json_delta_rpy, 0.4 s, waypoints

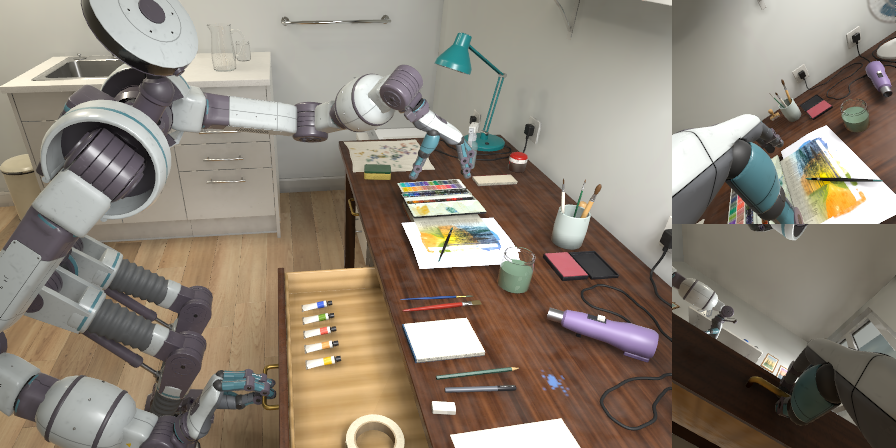R 390 -441 33, 100 1 -4, 4 0 100, 0, tips 21 48 153, 29 69 154, 5 65 155. L 863 -14 318, 0 0 -100, -100 0 0, 119, tips 22 14 152, 30 -130 154, 6 -130 154. Camera 461 -1158 863, 9 85 -51, 99 -11 0

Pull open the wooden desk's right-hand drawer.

{"right": {"position": {"x": -2.4, "y": -0.3, "z": 0.1}, "rotation": {"roll": 0.1, "pitch": 0.1, "yaw": 0.0}, "grip": 0.27, "thumb": {"thumb_x": 1.1, "thumb_y": -16.4, "thumb_z": -1.2}, "index": {"index_x": 1.1, "index_y": 16.6, "index_z": 0.6}, "middle": {"middle_x": 1.0, "middle_y": 19.1, "middle_z": -0.9}}, "left": {"position": {"x": -0.4, "y": 0.2, "z": 0.5}}}
